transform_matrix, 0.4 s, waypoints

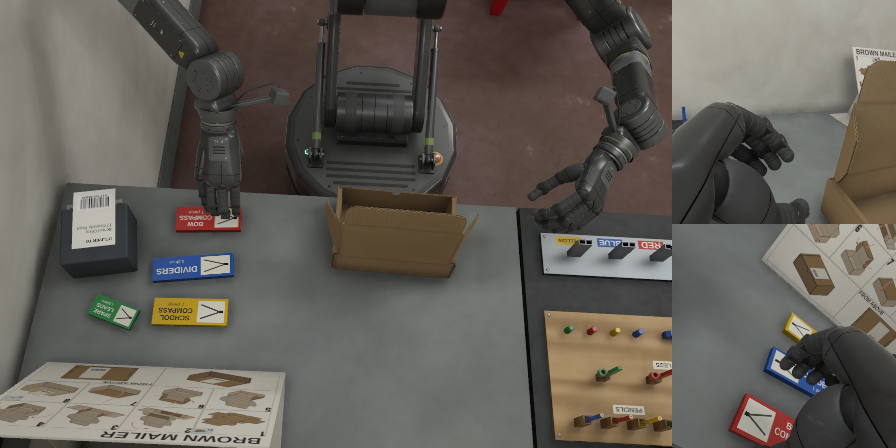R 525 -285 862, 0 0 -100, 100 4 0, 73, tips 16 3 124, 21 91 125, 4 91 125, -13 91 121, -27 93 108. L 553 246 917, 20 -77 -60, -93 4 -36, 35, tips 15 -22 125, 21 -72 125, 4 -72 125, -12 -72 122, -27 -75 109. Base. Camera 1062 -107 1920, -41 1 -91, -4 100 3
right matrix: -0.038 0.999 -0.002 0.525 0.999 0.038 -0.001 -0.285 -0.001 -0.002 -1.000 0.862; gripper: 0.073; thumb: 0.016 0.003 0.124; index: 0.021 0.091 0.125; middle: 0.004 0.091 0.125; ring: -0.013 0.091 0.121; little: -0.027 0.093 0.108
left matrix: -0.300 -0.933 0.200 0.553 -0.631 0.037 -0.775 0.246 0.715 -0.358 -0.600 0.917; gripper: 0.035; thumb: 0.015 -0.022 0.125; index: 0.021 -0.072 0.125; middle: 0.004 -0.072 0.125; ring: -0.012 -0.072 0.122; little: -0.027 -0.075 0.109
base: 0.000 0.000 0.000

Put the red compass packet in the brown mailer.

right matrix: -0.064 0.998 -0.002 0.539 0.998 0.064 -0.002 -0.339 -0.001 -0.003 -1.000 0.830; gripper: 0.074; ring: -0.013 0.092 0.121; little: -0.028 0.092 0.108
left matrix: -0.300 -0.933 0.200 0.553 -0.631 0.036 -0.775 0.246 0.716 -0.359 -0.599 0.918
